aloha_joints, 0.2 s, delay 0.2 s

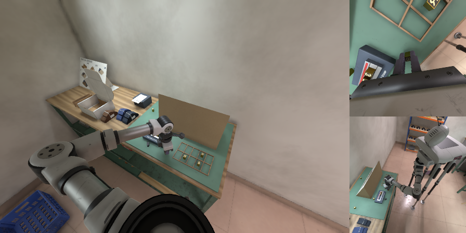R joints -59 91 103 125 97 79 14, 625 -22 862, 0 0 -100, -99 -15 0, 15. Torso joints 682. Base. Head -9 43. Camera 252 -12 1480, 72 -11 -68, -15 -99 0
[-1.022, 1.582, 1.800, 2.184, 1.693, 1.381, 0.248, 0.14, 0.682, 0.000, 0.000, 0.000, -0.150, 0.749]

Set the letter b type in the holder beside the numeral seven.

[-1.035, 1.636, 1.697, 2.187, 1.589, 1.433, 0.019, 0.09, 0.682, 0.000, 0.000, 0.000, -0.151, 0.749]
